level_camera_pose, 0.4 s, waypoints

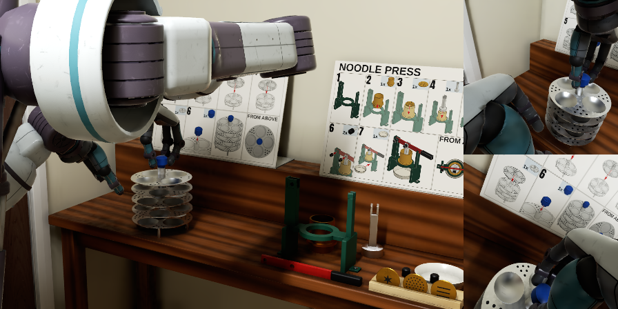R -183 432 1696, 0 100 -1, 67 1 75, 26, tips 21 34 153, 34 79 155, 8 81 155. L -275 456 1539, 54 82 19, 33 0 -94, 18, tips 21 -31 153, 23 -85 155, 9 -54 92. Base. Camera 625, 0 24 97, 100 -1 0
R454608674500600499567501575026t500500500i500500500m500500500 L431614635554582519533500406018t500500500i500500500m500500500 B500500500

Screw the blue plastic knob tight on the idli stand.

R455607674499600500496500600039t500494500i500508500m500506500 Li500500499
